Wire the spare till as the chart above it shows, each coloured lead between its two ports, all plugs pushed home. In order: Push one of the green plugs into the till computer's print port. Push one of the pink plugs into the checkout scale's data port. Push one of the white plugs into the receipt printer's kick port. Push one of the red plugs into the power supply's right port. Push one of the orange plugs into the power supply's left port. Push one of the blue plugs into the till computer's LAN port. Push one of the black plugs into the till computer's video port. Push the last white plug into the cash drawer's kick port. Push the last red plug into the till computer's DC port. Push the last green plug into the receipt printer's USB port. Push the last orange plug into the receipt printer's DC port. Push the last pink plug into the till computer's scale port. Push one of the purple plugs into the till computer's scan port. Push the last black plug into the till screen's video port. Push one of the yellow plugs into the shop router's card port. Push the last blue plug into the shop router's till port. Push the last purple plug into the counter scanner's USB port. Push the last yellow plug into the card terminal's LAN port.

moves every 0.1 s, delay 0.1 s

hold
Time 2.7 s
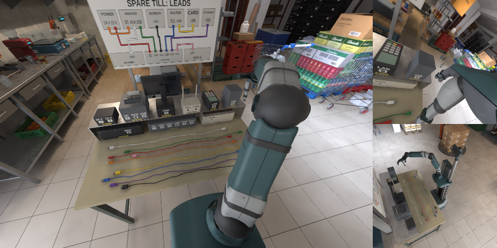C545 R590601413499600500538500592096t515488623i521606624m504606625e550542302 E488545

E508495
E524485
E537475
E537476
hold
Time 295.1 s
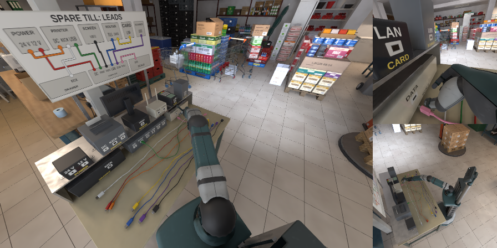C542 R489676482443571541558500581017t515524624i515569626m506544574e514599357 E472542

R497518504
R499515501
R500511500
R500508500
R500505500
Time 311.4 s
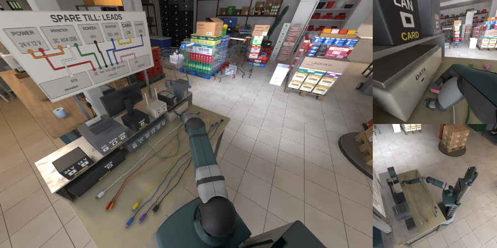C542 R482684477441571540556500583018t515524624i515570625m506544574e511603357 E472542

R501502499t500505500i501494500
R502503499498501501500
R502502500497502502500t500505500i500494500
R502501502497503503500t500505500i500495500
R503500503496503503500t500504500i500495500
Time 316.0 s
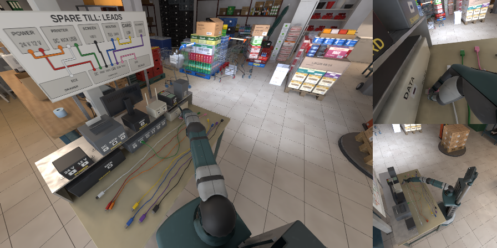C542 R486685481435566537570533563000t514539624i518550625m506543570e512612359 E472542

R502501503499502501500m500501499
R502501503501499499500m500500499
R502500503503497497500i500499500m500500499
R502500503505494495500
R501500502506493494500
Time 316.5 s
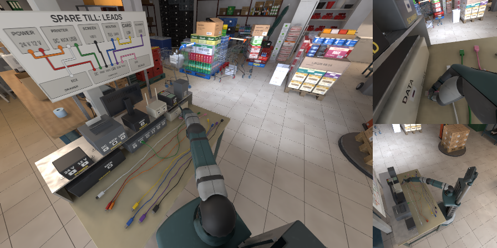C542 R487686482436567537570532564000t514540624i518550625m506544569e512614359 E472542

R500501501506493493500t501504499
R500501500507493493500
R500501500507493494500
R500501500507494494500
R500501500507494494500t501504499
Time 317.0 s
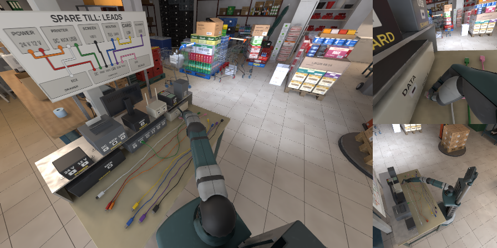C542 R487686482439570538564516575000t514540624i518550625m506544569e513612359 E472542

R500501500508495494500
R500501500508495494500t502515494i502488494
R500501500508495494500t504527488i505476487m500500499
R500501500508496495500t505533483i505470482m500500497
R500501500507496495500i504469481
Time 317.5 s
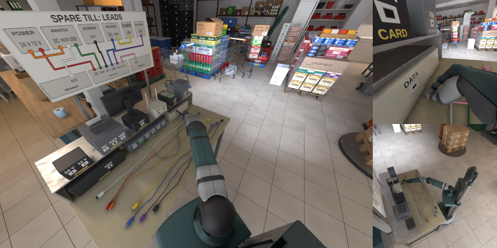C542 R487686482443571542557498582000t513542623i519549624m506544568e513609359 E472542

Rm500500497
R500503500501499499500t509530485m500500497
Rt509530485m500501498
Rt509521489i504484489m500501498
Rt508517492i503488491m500501498
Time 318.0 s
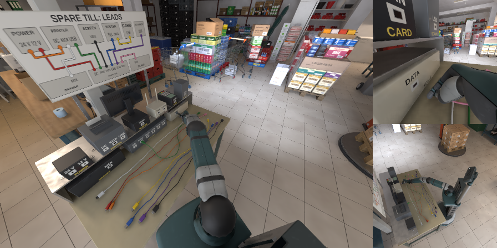C542 R487686482444570544555492583000t509553618i520534618m506545564e513609358 E472542

Rt507509497i502495496m500501497
Rt506501500i500501500
Rt505494504i500508504m500501497
Rt505491505i500513505m500499499
R500502500500500500500t504492505i500512504m500498503
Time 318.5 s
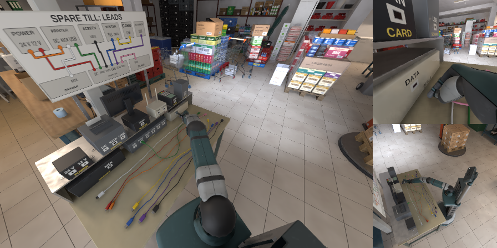C542 R487686482444570544555491583000t509551620i519538620m506547561e513609359 E472542

Rm500498505
Ri501509503m500499505
R499500499t503492503m500500502
R500496498498501501500t502487504i501513505m500500502
R500492498496502503500t501480504i500520506m500499505
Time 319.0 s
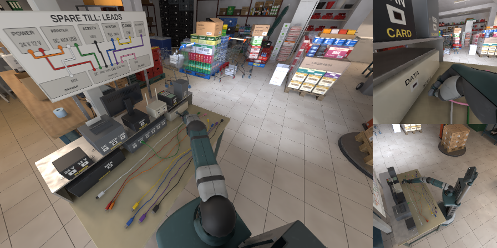C542 R487685482444570544555492583000t509550622i520542620m506545564e513609358 E472542

R500490499495503504500t502480503i500521504m500499509
R500492500495502503500t503487501i499513502m500499508
R501496502t502495500i498505500
Rm500500502
R501499501500500500500t501500499i498500500
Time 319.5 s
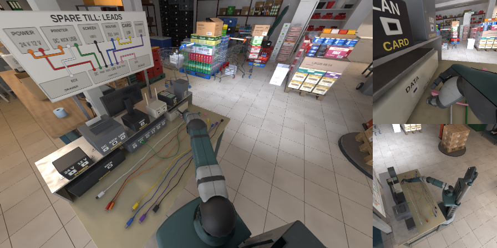C542 R488682482443571541558500581009t512530625i519564625m506544574e513606358 E472542

Rt502500499
Ri498499500
Rt501501500
Rt501501500
hold
Ri499499500
hold
hold
Rt501500500
Rt501502500
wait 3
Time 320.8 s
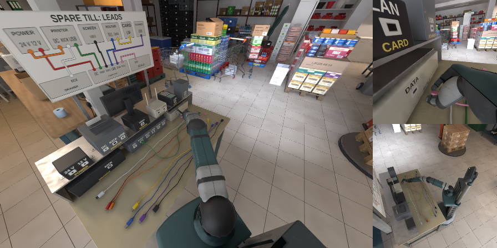C542 R488682482443571541558500581005t515533624i515562625m506544574e513606358 E472542

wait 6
R504501502501503504500
R508503504503505507500
R509503506503506508500
R510503507503506508500
R512503509502507509500
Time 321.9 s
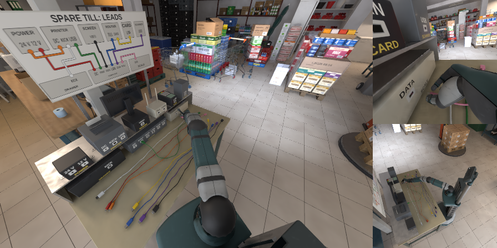C542 R490682483440565547563502578005t515533624i515562625m506544574e514608358 E472542

R514505512499508510500
R512505513496508510500
R509507511495506507500
R506507506497503504500
R504508502
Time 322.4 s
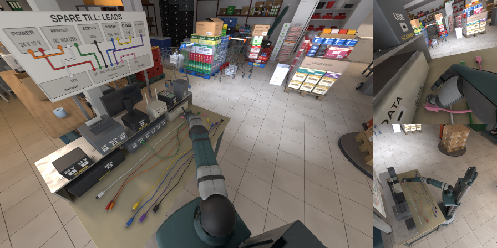C542 R495685489437557553571515568005t515533624i515562625m506544574e516619359 E472542

R501506499
R499505498499500500500
R498505497498501501500
R497504496498501502500
R496504494496503505500
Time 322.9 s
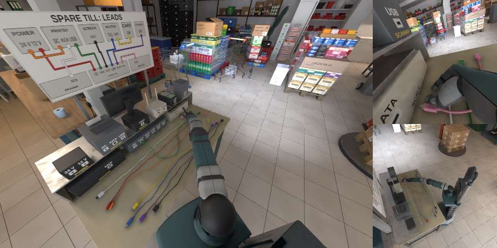C542 R496686490437556553572517567005t515533624i515562625m506544574e517621360 E472542

R496504494493505508500
R496504494492507509500
R495505494491507509500
R494505493492507509500
R494506493494506508500
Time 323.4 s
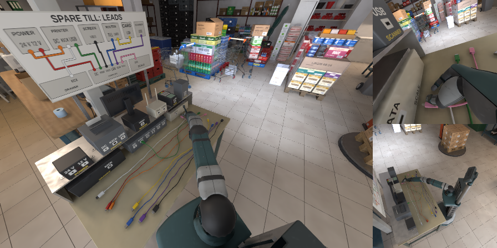C542 R495685488435554553574532559005t515533624i515562625m506544574e516617360 E472542

R493507493
R492508493
R491508494
R491508494499500501500
R490506495500499500500
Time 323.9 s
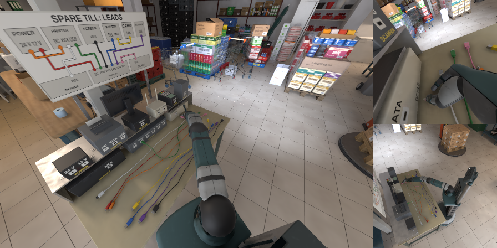C542 R494685485434553554575539553004t515533624i516562625m506543573e515613359 E472542

R492501495
R495501497500499500500t498500500
hold
hold
hold
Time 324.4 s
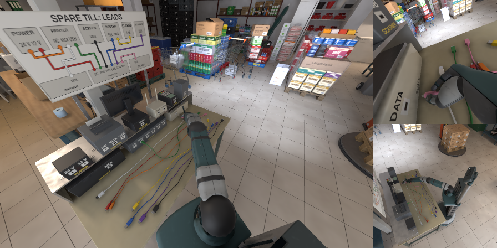C542 R491687483433553553574539554005t515533624i515562625m506544574e514611359 E472542

hold
R500497501502497497500
R500495503505494494500
R500494503506493492500
R500495501506494492500
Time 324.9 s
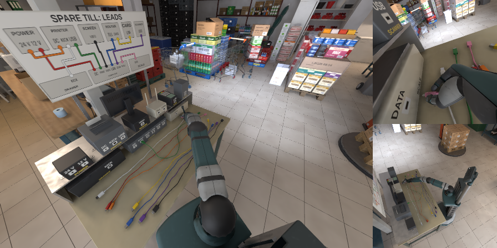C542 R491686483434554552573534559005t515533624i515562625m506544574e514610359 E472542

R499495500506494493500t501500500
R498495499506494492500
R497496498506494492500
R496497496506494493500
R495499495506494493500
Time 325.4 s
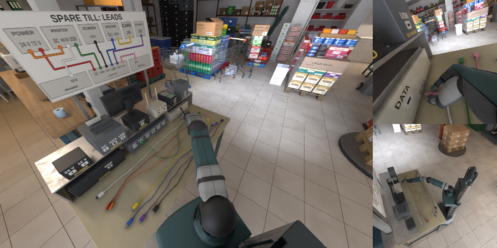C542 R491683483436558550569517570005t515533624i515562625m506544574e514608358 E472542

R495498495506494493500
R492500492508493491500
R489502488510492489500
R489506488511493490500
R492508491510495493500
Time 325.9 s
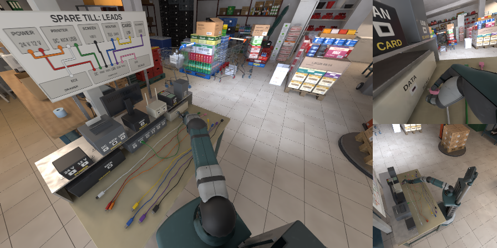C542 R487684479439561550561496579005t516533624i515562625m506544574e513604358 E472542

R495511495506497496500
R498509499503498498500
R500506501501500499500
R502503503
R503501504t499500500
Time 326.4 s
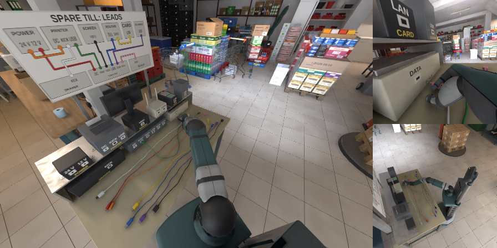C542 R485688477441561553556483581005t516533624i515562625m506544574e512607358 E472542

R503501504t498500500
R503500504502500499500
R503500504504499497500t497500500
R503500503505499496500t497500500
R504500503506499496500t497500500
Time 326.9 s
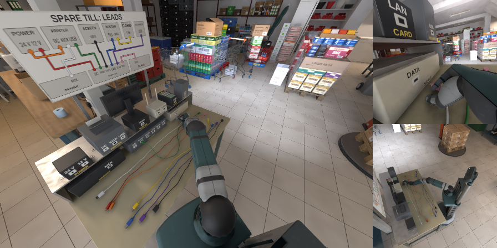C542 R487687479442560555555480581005t516533624i515562625m506544574e512609358 E472542

R504500503506499496500t496499500
R503501504506499496500
R503501504506499497500
R503501504505500497500t496498500
R503501504504500498500
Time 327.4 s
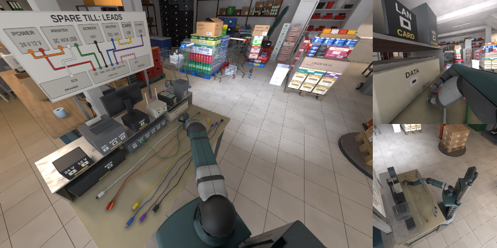C542 R488687481445558560552467579005t515533624i515562625m506544574e513612359 E472542

R503501503503500498500
R502502502
hold
Rt496499500
hold
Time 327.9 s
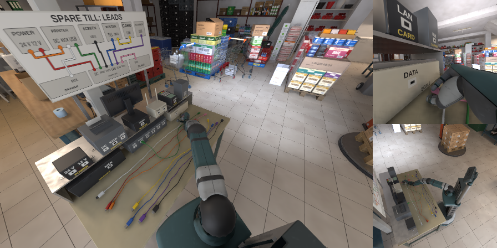C542 R489687483447557563551463578005t515533624i515562625m506544574e513615359 E472542

Rt496500501
hold
hold
hold
R502501501497501501500t496497499
R504501502495501503500t496496498
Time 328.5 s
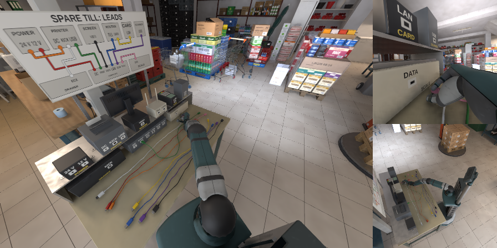C542 R489687483447557562551463578003t515534625i515562625m506544574e513615359 E472542

R504501503t496493498
R504501504498501501500t496494498
R504501504498501501500t497496499
R504501504498501501500t497499501
R503501504498501501500t498503501
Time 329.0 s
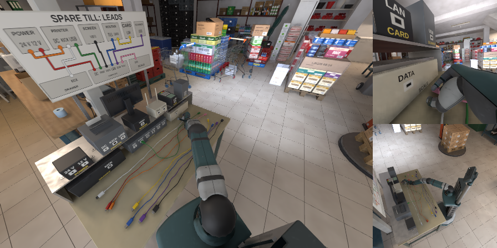C542 R491687484446559560554469578008t513529622i515562625m506544574e514614359 E472542

R503501504498501501500
R503502504
R503501504t497501501
hold
hold
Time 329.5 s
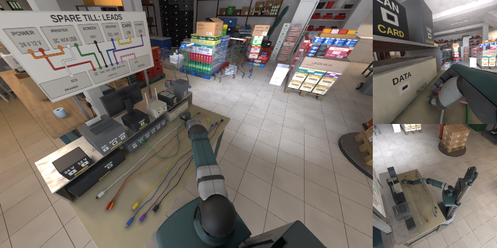C542 R492687486446559560555472578005t513533624i515562625m506544574e515616359 E472542

R500501500500500501500t498500500
hold
R500501500500500500500
hold
hold
R500497501t500497500i499502500
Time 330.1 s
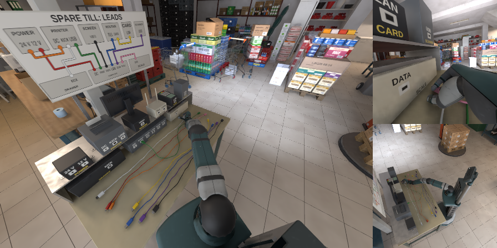C542 R492687486446559560556472578004t513534624i515562625m506544574e515616359 E472542

R500492501t503488500i500508500
R501485501
R502482501499501501500t502493500
R506480505496502504500
R510480509493504507500
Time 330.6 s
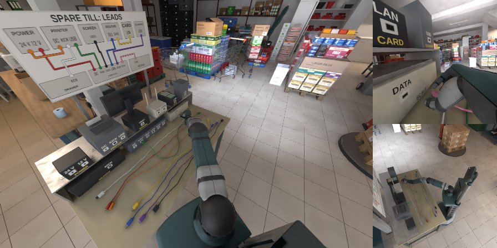C542 R493682486445559560556473578018t516523624i516569625m506544574e515612359 E472542

R513482512492506510500
R515486513491507511500
R515489512491507510500
R513491510493506508500
R508495506496504505500
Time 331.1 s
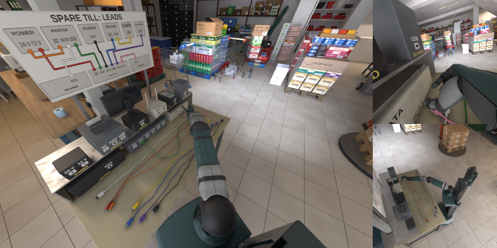C542 R499673492442558557567494574018t515523624i516570625m506544574e518611359 E472542

hold
R501499500500500500500
hold
hold
hold
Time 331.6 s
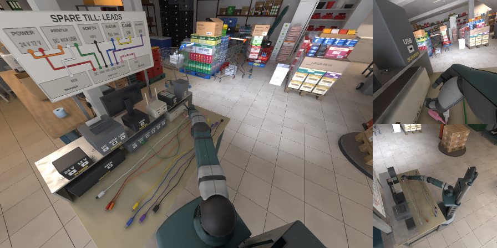C542 R501672493441557557569500572018t515523624i516570625m506544574e519612359 E472542

R500504489497500499500
R501508476495499499500
R501510466493499499500
R502512463492499498500
R501514468492499498500
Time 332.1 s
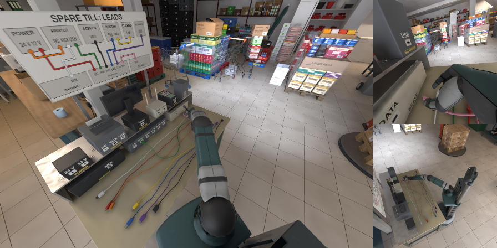C542 R502676482441562552569504572018t515524624i516570625m506544574e519601358 E472542

R500515476494499499500
R499515487
R499514495498500500500
R499512499
R500509500
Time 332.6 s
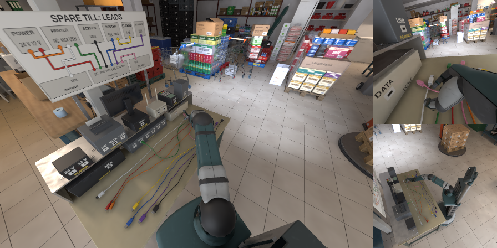C542 R502683474442566547568509572018t515524624i516570625m506544574e519595356 E472542

R500507500
R500506500
R500505500
R500504500
R500503500
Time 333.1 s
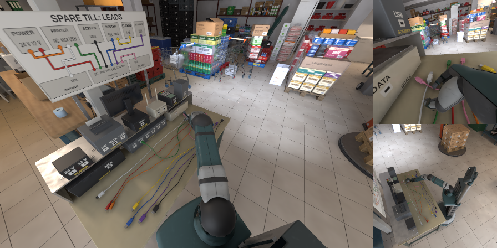C542 R502687474442567547568509572018t515524624i516570625m506544574e519597357 E472542

R500502500
R499501499
R498501498i499500501
R497500497
R497500497500499500500
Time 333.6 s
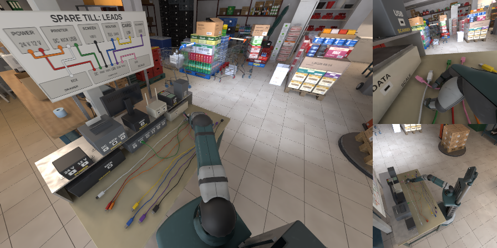C542 R501687473442566547568509572019t515523624i515570626m506544574e518598357 E472542

R497501497
R497501498
Ri500498499
hold
Ri500498499
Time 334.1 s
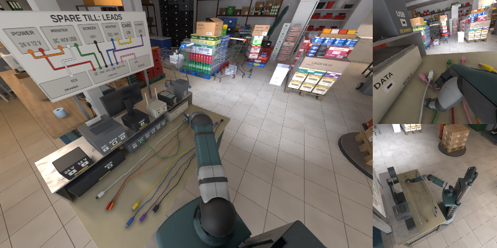C542 R500687472442566547568509573019t515523624i515570626m506544574e518597357 E472542

hold
hold
Ri499499500
hold
R500500500499500501500
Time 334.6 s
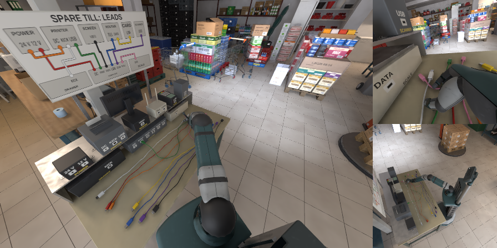C542 R500687472441566546568509573018t515523624i515569625m506544574e518597357 E472542

R500496501496503504500
R501493502493506507500
R501491503490508510500
R500491502489510511500i501500500
R499493502491510511500
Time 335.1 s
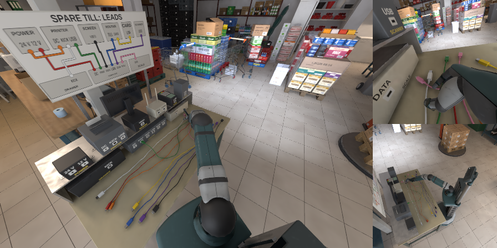C542 R500684473438565545573525564018t515523624i515569625m506544574e518596356 E472542

R500496501493509509500
R500498501496505505500i500501500
hold
hold
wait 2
R501504500
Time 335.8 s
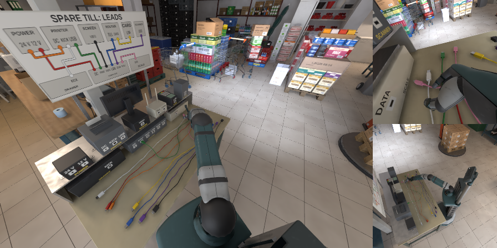C542 R500683473436562546576537554018t515523624i516570625m506544574e518595356 E472542

R501507500
R501507501
R500505501
R500504500
R500504500
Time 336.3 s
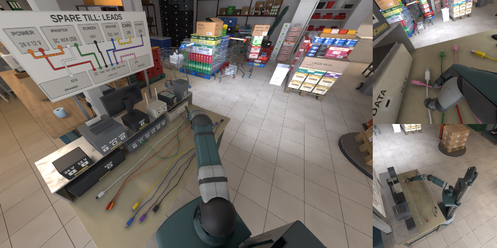C542 R500685474437562546576537554018t515523624i516570625m506544574e518598357 E472542

Ri499500500
hold
R498502498
R497502497
R497503497
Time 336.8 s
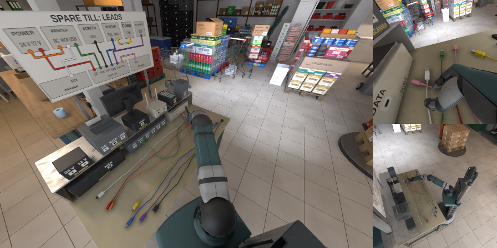C542 R500686474437562546576537554018t515523624i515569625m506544574e518598357 E472542

R496503497i499501501
R496503496
R496503496i499501500
R496503497i499501500
hold
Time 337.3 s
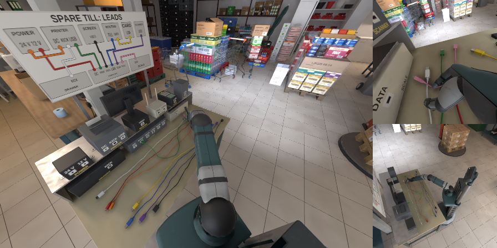C542 R499686472436561546575537555018t515523624i516569626m506544574e517597357 E472542

R498503499499500500500
hold
hold
Ri498501500
R497503499
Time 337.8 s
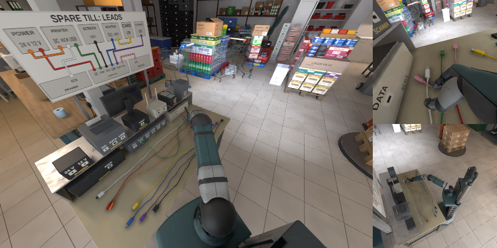C542 R499686472436562546575537555018t515523624i515570626m506544574e517596357 E472542

R496503498
R496503497499499500500
R495503496
hold
R496503497i499501499
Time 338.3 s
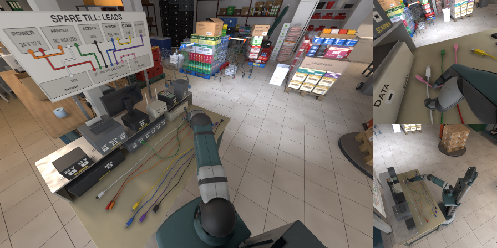C542 R498686472436562546575537555018t515523624i515570626m506544574e517596356 E472542

R496503497
hold
R498503499i499501500
hold
hold
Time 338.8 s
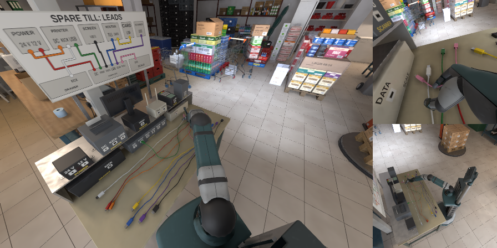C542 R497686471436562546575537555018t515523624i515570625m506544574e517595356 E472542

Ri499501501
hold
hold
hold
hold
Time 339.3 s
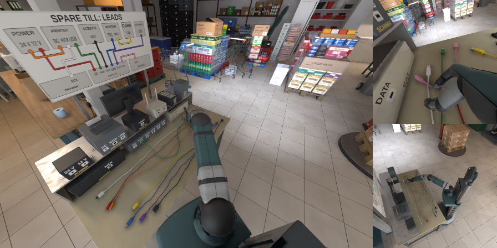C542 R498686471436562546575537555018t515523624i515570625m506544574e517595356 E472542

R499500500i500501500
R499496500
R499491501
R500487502501500500500
R499489509506497498500i500499500
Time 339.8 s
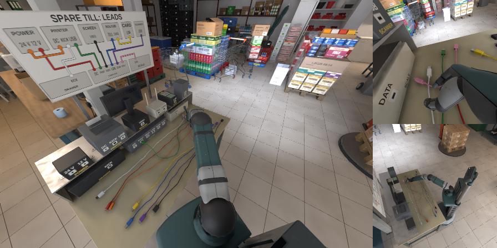C542 R497683471436562545575537555019t515523624i515571625m506544574e517594356 E472542

R498495516510495495500
R497501520513494494500
R497503522515494493500
R497503521515494493500
R497503520514495493500
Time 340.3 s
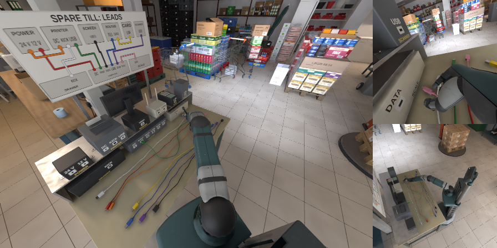C542 R496682481437558551571517568018t515523624i515570625m506544574e516600357 E472542

R497502517512496495500
R498502512510497496500
R500501506
hold
hold
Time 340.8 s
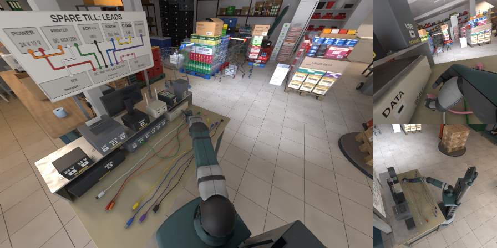C542 R495682487438555557568500573018t515523624i515570625m506544574e516612359 E472542

R500500500
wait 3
R500504501498500501500t500505500i500495500
R499508501496501502500
R499511501495501502500
R499511501495501502500t500503499i501495499
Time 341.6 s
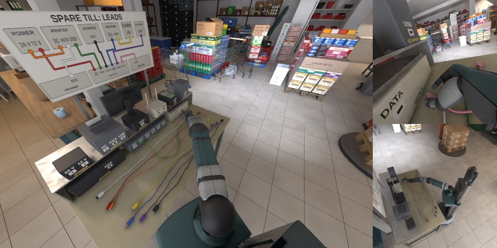C542 R495684488438555556569503573014t515527624i515567626m506544574e516614359 E472542

R500508501496501502500t500509498i501489497m500500498
R500506501497501502500t500502499i500497499m500499500
R500505501t500506499i500494499m500500498
Rt499495502i499506502m500500502
hold
